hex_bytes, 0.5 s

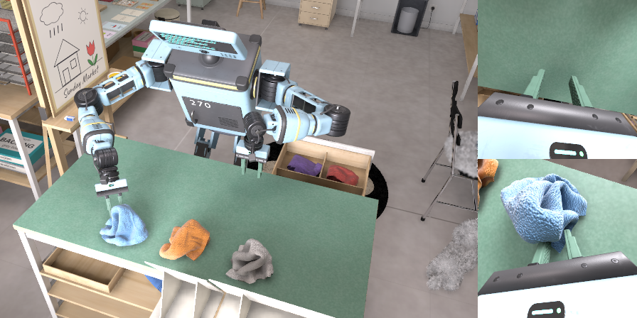R -405 1193 1148, 20 79 -58, -95 0 -32, 27. L 85 1051 1234, 1 100 -1, -95 1 30, 48. Base. Camera 2019, 2 63 78, 100 -4 0

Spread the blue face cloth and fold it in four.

7CB806841800800800C6F8008008008008008008F6800800800
